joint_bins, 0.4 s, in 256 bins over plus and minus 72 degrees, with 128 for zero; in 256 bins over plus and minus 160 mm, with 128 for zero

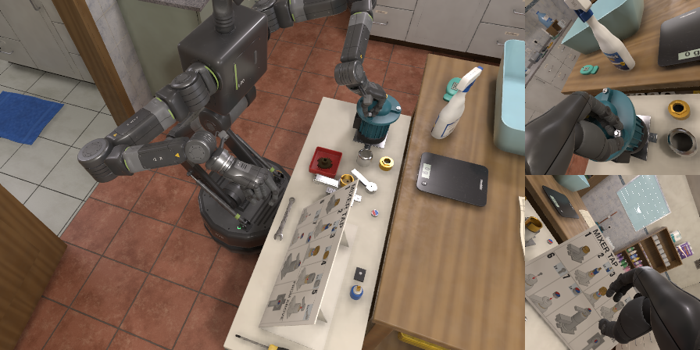R joints 112 106 -93 136 69 -51 9, 386 -392 1072, 43 -20 -88, 86 41 32, 35, tips 15 22 125, 24 72 126, 6 72 125, -10 40 66, -21 39 60. L joints 111 27 -112 107 73 -96 127, 486 151 974, 0 0 -100, -64 -76 0, 7, tips 15 -33 125, 25 -55 127, 7 -55 126, -10 -40 66, -21 -39 60. Torso joints 284. Base. Camera 708 -831 1976, -33 46 -82, 85 53 -4

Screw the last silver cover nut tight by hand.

128 128 128 128 128 128 128 95 128 128 128 128 128 128 128 128 128 128 128 128 128 128 128 129 131 127 131 124 133 121 0 128 125 127 127 130 127 127 130 128 128 128 125 129 128 125 128 128 128 128
